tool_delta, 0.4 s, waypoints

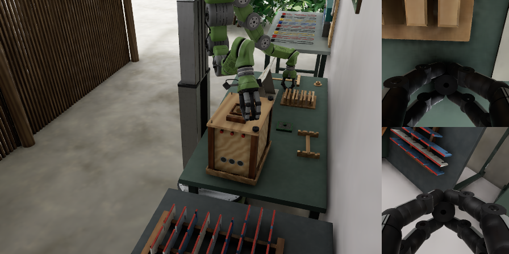R 198 632 1055, 9 82 -56, -13 57 81, 0, tips 19 -9 147, 18 5 147, -18 5 147, -18 -10 147. L 648 1070 2153, 0 100 0, -95 0 33, 0, tips 19 9 147, 18 -7 147, -18 -8 147, -18 10 147. Base. Camera 1085, -2 54 84, 100 4 0

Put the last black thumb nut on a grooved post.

R500500499t500503499i500494497m500495497r500506498 L500500497500500500499t500495498i500507497m500508497r500494497 B500500500
